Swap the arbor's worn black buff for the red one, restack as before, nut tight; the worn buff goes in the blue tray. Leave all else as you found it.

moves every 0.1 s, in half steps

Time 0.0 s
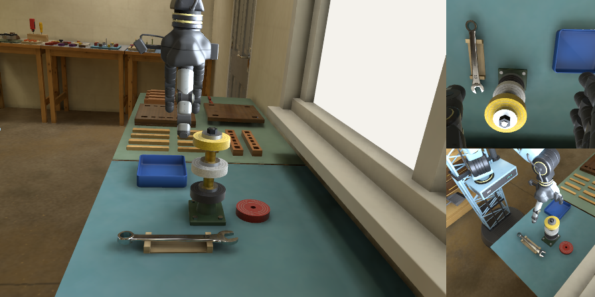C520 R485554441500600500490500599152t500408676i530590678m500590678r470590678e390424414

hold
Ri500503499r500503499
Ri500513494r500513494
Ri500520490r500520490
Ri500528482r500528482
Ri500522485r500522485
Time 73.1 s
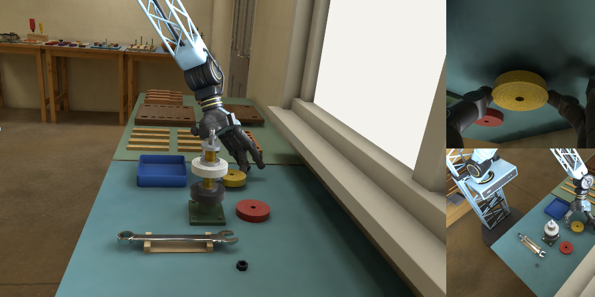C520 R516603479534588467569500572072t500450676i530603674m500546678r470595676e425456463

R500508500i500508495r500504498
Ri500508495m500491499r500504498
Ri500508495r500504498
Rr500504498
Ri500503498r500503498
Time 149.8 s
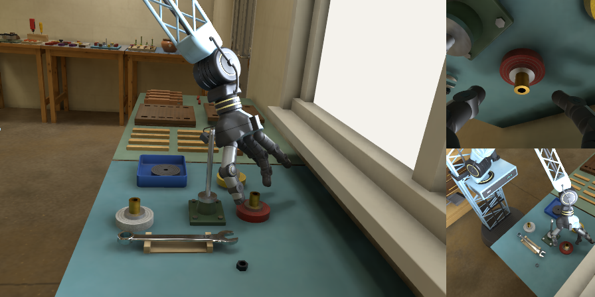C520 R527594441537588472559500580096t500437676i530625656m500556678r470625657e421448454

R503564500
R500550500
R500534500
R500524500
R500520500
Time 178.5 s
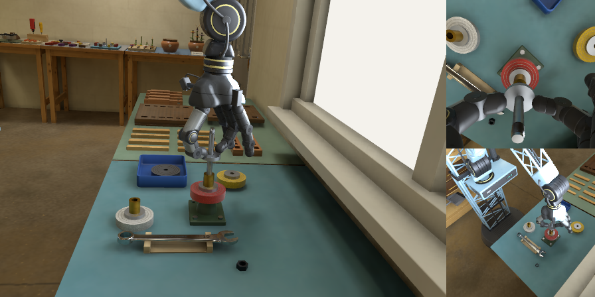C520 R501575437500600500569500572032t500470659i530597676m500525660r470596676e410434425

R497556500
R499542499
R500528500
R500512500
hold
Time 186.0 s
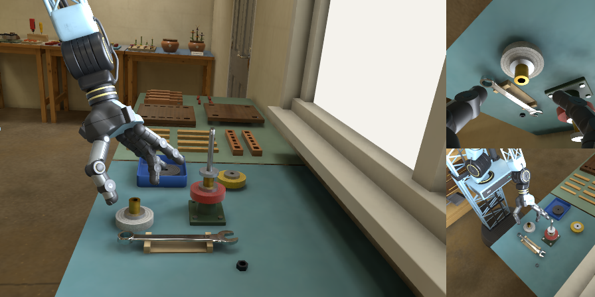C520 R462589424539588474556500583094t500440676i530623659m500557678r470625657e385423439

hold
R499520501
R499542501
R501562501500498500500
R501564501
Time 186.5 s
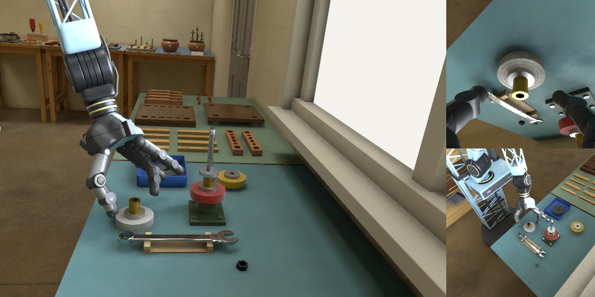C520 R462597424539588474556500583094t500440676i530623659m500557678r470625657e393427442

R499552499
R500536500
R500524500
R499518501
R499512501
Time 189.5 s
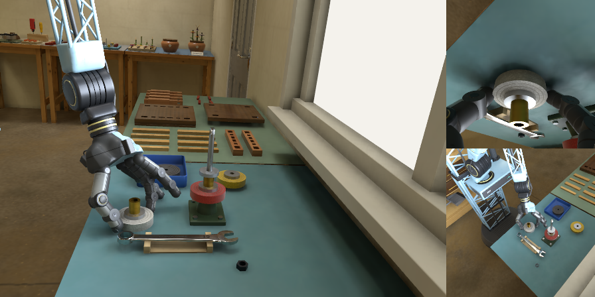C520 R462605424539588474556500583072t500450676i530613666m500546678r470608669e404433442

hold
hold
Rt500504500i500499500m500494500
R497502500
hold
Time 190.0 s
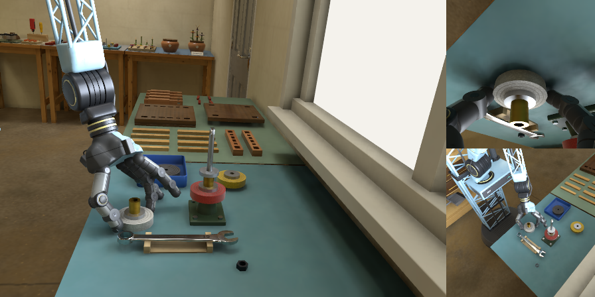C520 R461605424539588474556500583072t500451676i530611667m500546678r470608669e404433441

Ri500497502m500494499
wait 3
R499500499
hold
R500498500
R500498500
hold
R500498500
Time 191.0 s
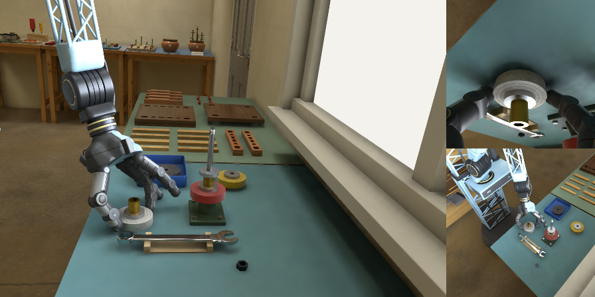C520 R461605424539588474556500583071t500451676i530610668m500545678r470608669e404433441

R500494500
R500484500
R499474499
R500466500e457480512
R500458500e450476513
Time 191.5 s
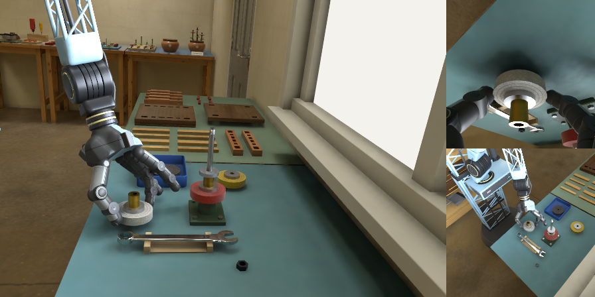C520 R461601424539588474556500583071t500451676i530608669m500545678r470608669e399430442

R501446501e439472509
R503438500e432468493
R506436500e435470472
R507436502
R510434502
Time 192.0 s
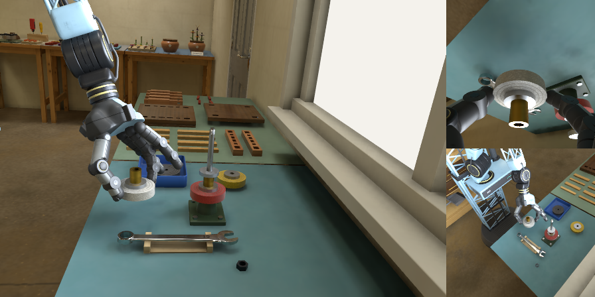C520 R462586425539588474556500583071t500451676i530608669m500545678r470608669e383422439

R512434505
R515436505
R520438504
R522440507
R526440509
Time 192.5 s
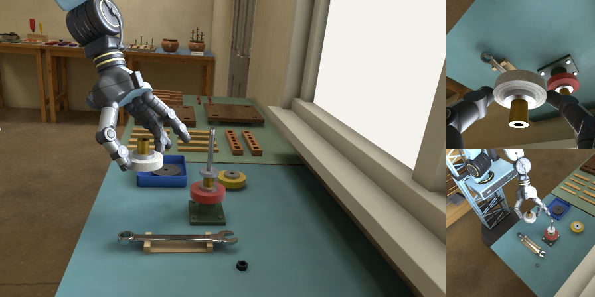C520 R467570426539588474556500583071t500451676i530608669m500545678r470608669e370417430

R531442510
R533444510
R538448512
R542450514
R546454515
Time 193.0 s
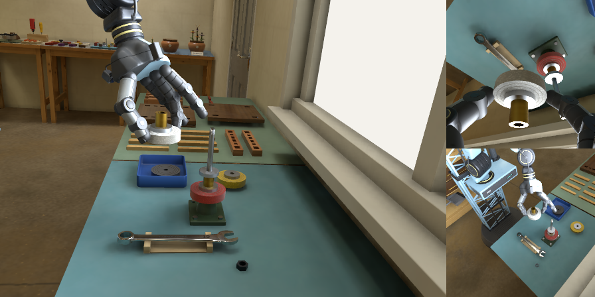C520 R475556429539588474556500583071t500451676i530608669m500545678r470608669e366416428

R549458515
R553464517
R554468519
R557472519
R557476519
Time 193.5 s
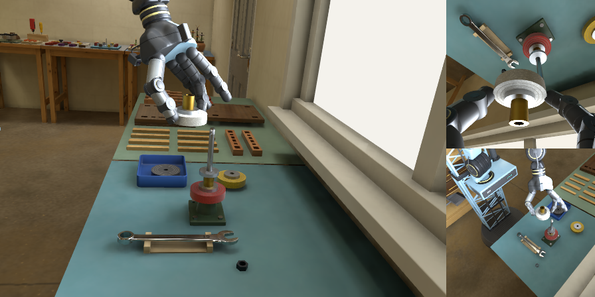C520 R488547433539588474556500583068t500452676i530608669m500543678r470608669e371417429

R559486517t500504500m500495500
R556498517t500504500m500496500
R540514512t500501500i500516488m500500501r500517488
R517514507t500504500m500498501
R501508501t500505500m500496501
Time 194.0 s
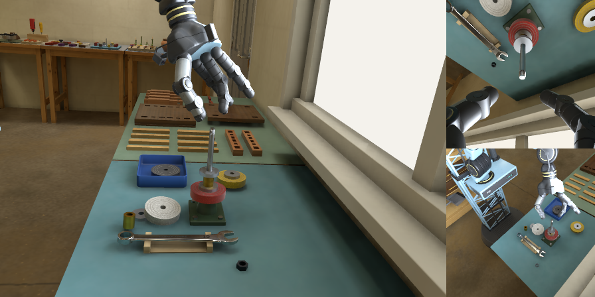C520 R500548437539588474556500583060t500456676i530619662m500539678r470620661e380420432

Rm500495500
Rt500505500i500502498m500496500
Rt500505500
Rt500502500m500498500
R493510498503492503500t500499500m500499500
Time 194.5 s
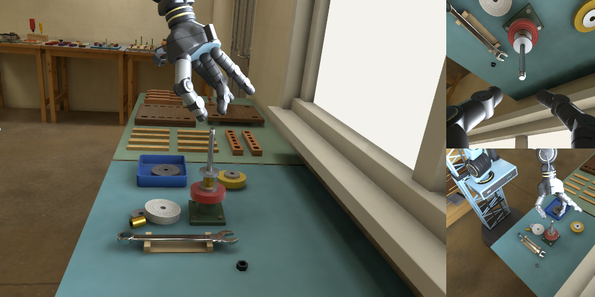C520 R499547437539588474555500583048t500462676i530625657m500533678r470624657e380420432

R479530492505476512500t500491500m500509500
R465548485508464517500t500482500m500520500
R461556484510458520500t500480500m500523500
R461558486509456522500
R460560485507454523500
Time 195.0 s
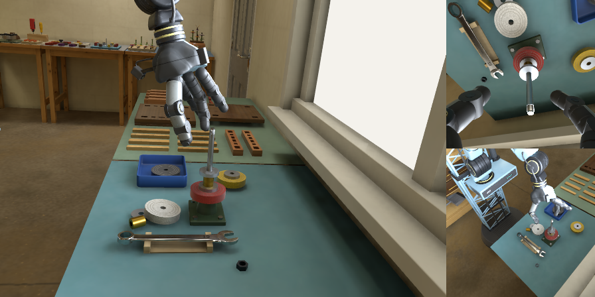C520 R492558434532594489530501596087t500444676i530625657m500554679r470624657e382420425

R457564485507452526500
R457566485506450527500
R454572485503446530500m500501500
R450578483498442531500
R454572485496446528500
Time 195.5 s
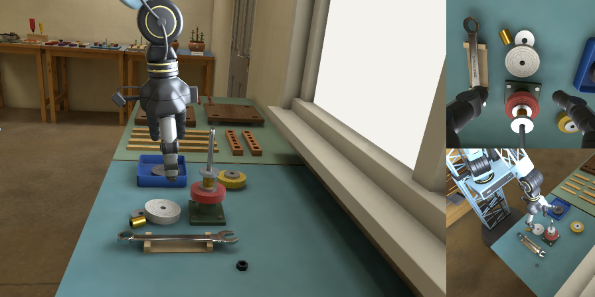C520 R478578430508600501479501598093t500441676i530625657m500557678r470624657e393425415

R462558488496456522500
R476534494496474514500
R490514498
hold
hold
hold
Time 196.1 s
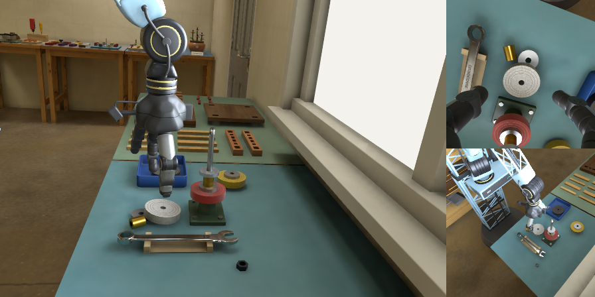C520 R474584429500600500464500593093t500441676i530625657m500557678r470624657e400428412

R500506500505502493500
R501516501508504485500
R499528501508508476500
R501534504509512471500
R501536504512512468500
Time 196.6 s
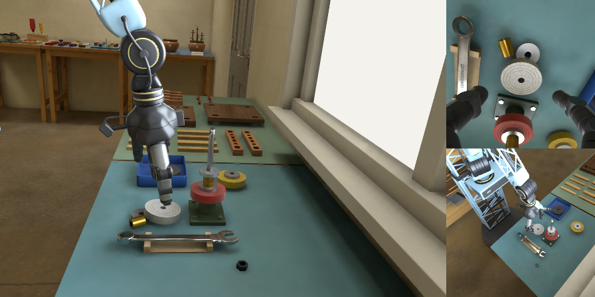C520 R475590430517598505470500595093t500441676i530625657m500557678r470624657e399428412

R501536501512510468500
R500540500509508474500
R498546504505506479500
R500544503502504487500
R500538500
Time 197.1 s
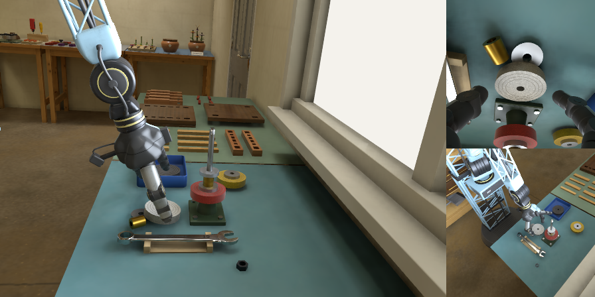C520 R476600431534594509475500597093t500441676i530625657m500557678r470624657e404430414

R500530500
R500524500
hold
R500504500
hold
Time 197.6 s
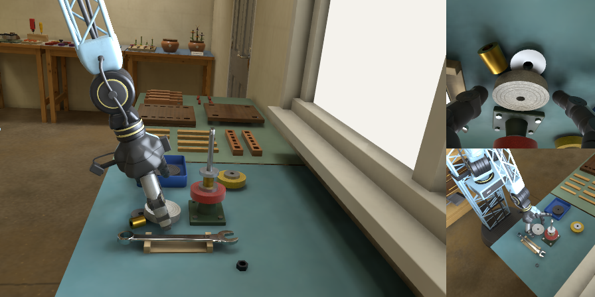C520 R476604431534593509475500597093t500441676i530625657m500557678r470624657e408433416

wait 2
Rt500503500m500497500
Rt500507500m500494500
Rt500510500m500490500
Rt500510500m500489500
Rt500509500m500488500
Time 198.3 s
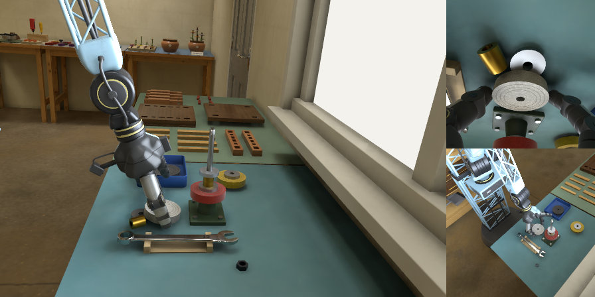C520 R476604431534593509475500597074t500450676i530625657m500547678r470624657e409433416

Rt500510500m500488500
Rt500500499m500499500
Rt500501499i500496503m500497499r500498502
Ri500493506r500496503
Rt500503500i500493506m500495499r500495504
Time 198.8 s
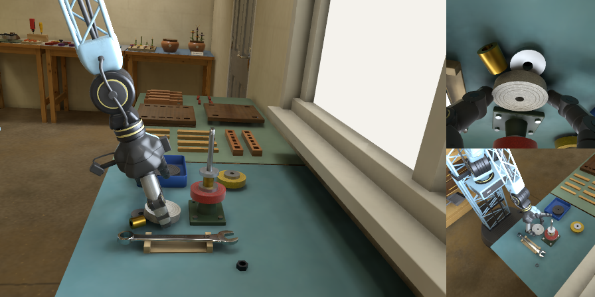C520 R476604431534594509475500597071t500451676i530620660m500545678r470621660e409433416

Rt500504500i500494505r500496503
Ri500494504r500494505
Ri500495503r500493505
Rt500503500i500497502
R500498500
hold
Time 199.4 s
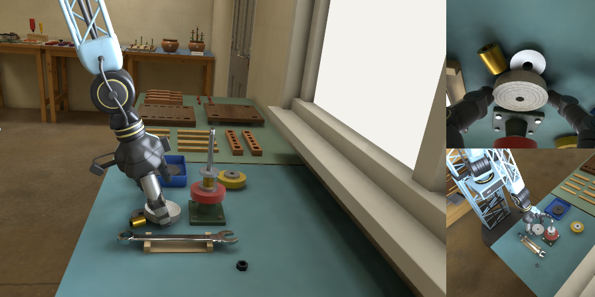C520 R476604431534594509475500597070t500452676i530613666m500545678r470613666e409433416

hold
R500498500
hold
R500496500
R500496500
R500494500
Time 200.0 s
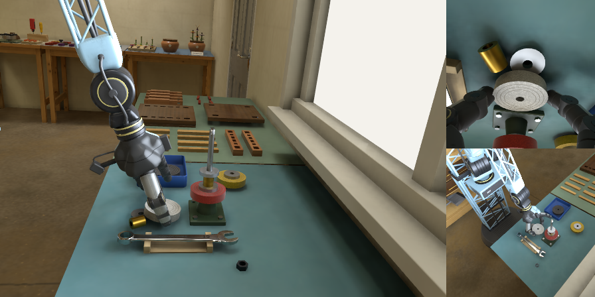C520 R476604431534594509475500597069t500452676i530613666m500544678r470612666e408433416

R500484500
R500474500
R499464499
R500460500
R501442499
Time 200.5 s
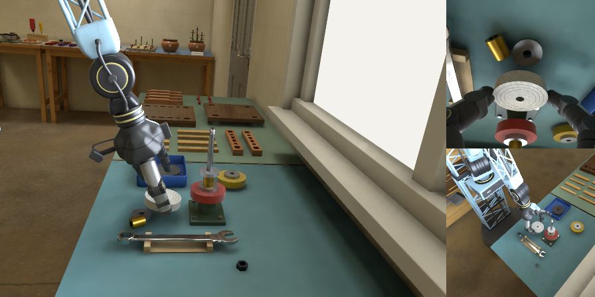C520 R476596431534593509475500597069t500452676i530613666m500544678r470612666e401429414

R503424500500502500500
R506402500501506499500
R508394503501508499500
R513390502501512499500
R518390505501518499500
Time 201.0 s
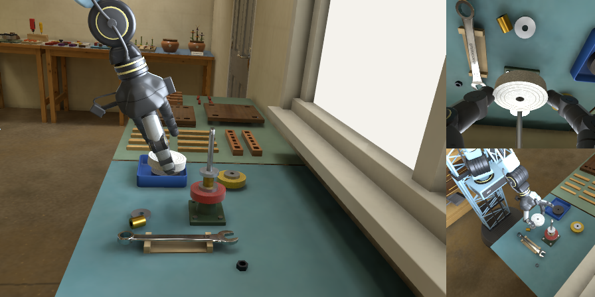C520 R478571431536593507482500598069t500452676i530613666m500544678r470613666e380420413

R526392509500526497500
R533398510499532496500
R538416512499538496500
R542434511500542494500
R545450511499544493500
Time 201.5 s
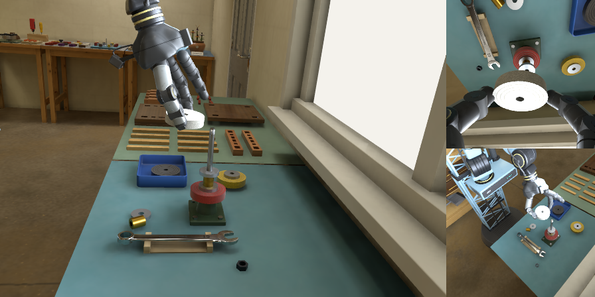C520 R487549433540592495513499599069t500452676i530613666m500544678r470613666e368416420

R545462511496544493500
R545474514496544493500
R549488515496546493500
R549498515496548493500
R535516512497536494500
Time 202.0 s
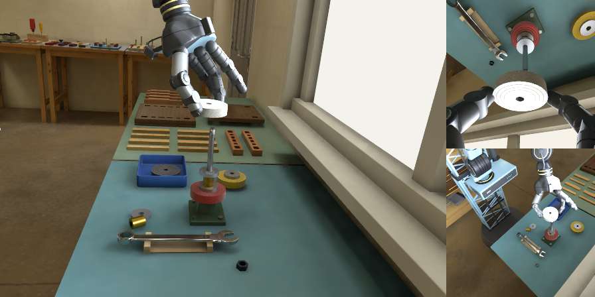C520 R498545436539589477550500586069t500452676i530613666m500544678r470613666e377419425

R519532507499522496500
R507528502
hold
hold
hold
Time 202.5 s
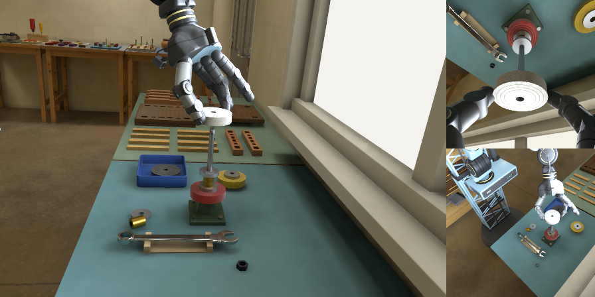C520 R500549437539588474555500583069t500452676i530613666m500544678r470613666e383421428

hold
R500512500
R500520500
R500524500
R500518500
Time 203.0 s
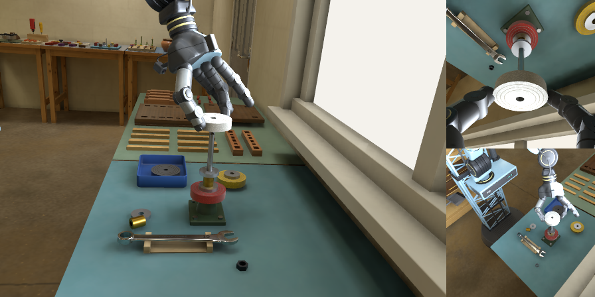C520 R500553437539588474555500583069t500452676i530613666m500544678r470613666e384421428

R499514499
R500512500
hold
hold
hold
R499504499
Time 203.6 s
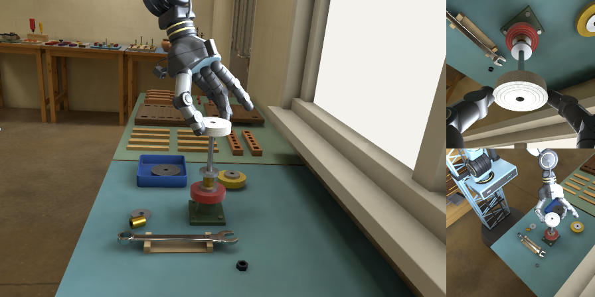C520 R500554437539588474555500583069t500452676i530613666m500544678r470613666e386422429

R500508500
R500508500
R501506501
R500504500
R499504499
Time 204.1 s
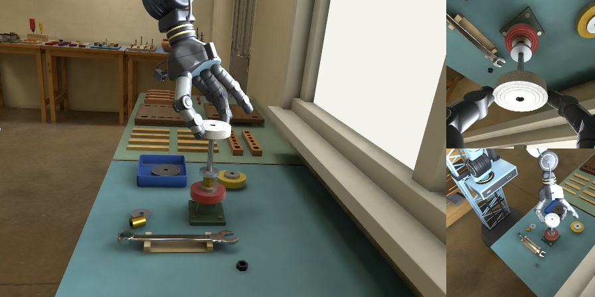C520 R500556437539588475555500583069t500452676i530613666m500544678r470613666e387422429

R497502497
hold
hold
R500500500
R501500501
R501502501
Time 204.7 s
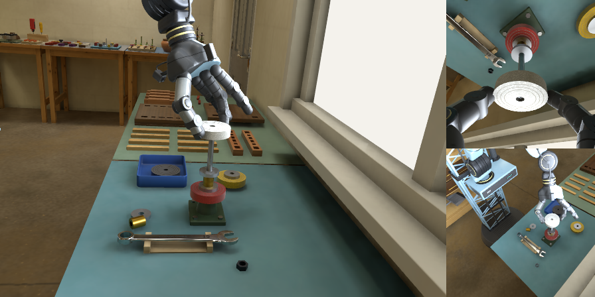C520 R500557437539588474555500583069t500452676i530613666m500544678r470613666e387422429

hold
R499502499
hold
hold
hold
R500508500499500501500
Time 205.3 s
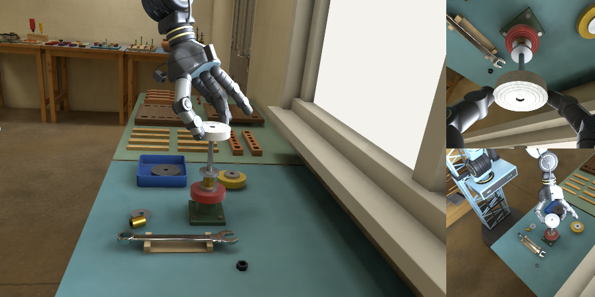C520 R500557437539588474555500583069t500452676i530613666m500544678r470613666e387423429

R500520500497500503500
R501536501
R500548500
R500554500
R499558501
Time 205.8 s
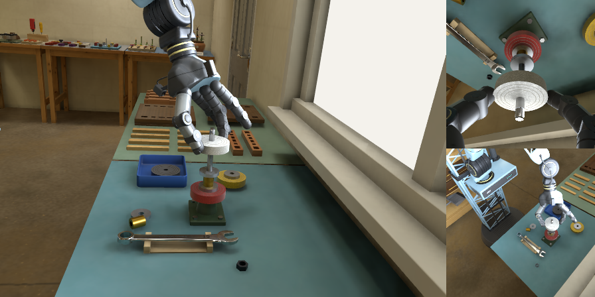C520 R500566437538589473555501583069t500452676i530613666m500544678r470613666e393425432

R500554500
R500550500
R500538500
R499526499
R500512500
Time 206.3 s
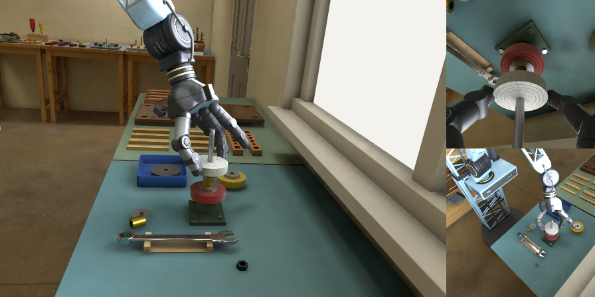C520 R500577437538589473555501583069t500452676i530613666m500544678r470613666e400429436

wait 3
Rt500501500m500498500
Rt500499500m500499500
Rm500501500
Rt500499500m500501500
Rt500499500m500502500
Rt500498500
Rt500494500i500501500m500506500r500501499
Rt500492500i500506496m500508500r500506496
Rt500489500i500508494m500511500r500509493
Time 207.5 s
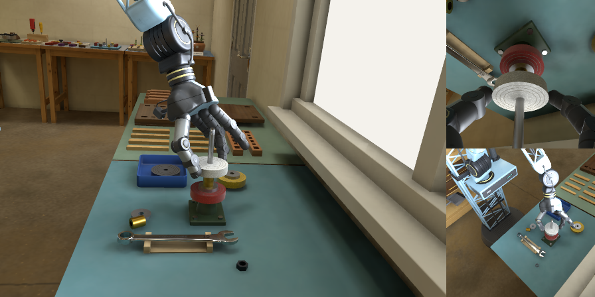C520 R500578437538589473555501583080t500447676i530615665m500550678r470614665e401430436

Rt500491500i500508493m500510500r500509493
Ri500506495r500506495
Ri500504496r500504497
Rm500501500
Ri500501499r500501499
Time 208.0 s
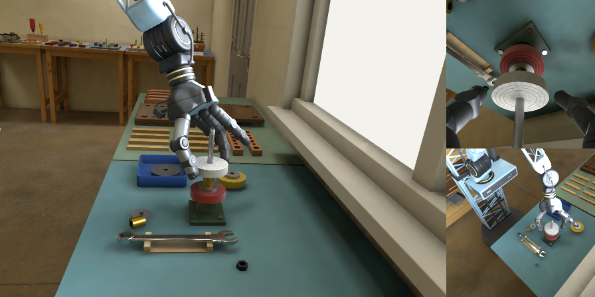C520 R500578437538589473555501583097t500439676i530623658m500559678r470624657e401430436

R500490500
R499472499501500499500
R499448499503500497500r500501499
R497424500
R500408500
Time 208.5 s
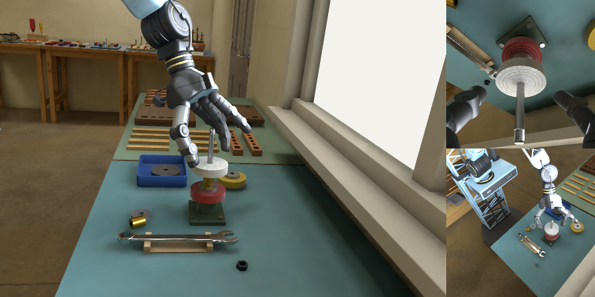C520 R500569437539588474555500583098t500439676i530624657m500559678r470624657e394426433

R500400500
R501410499
R500426500
R501452499
R500478500
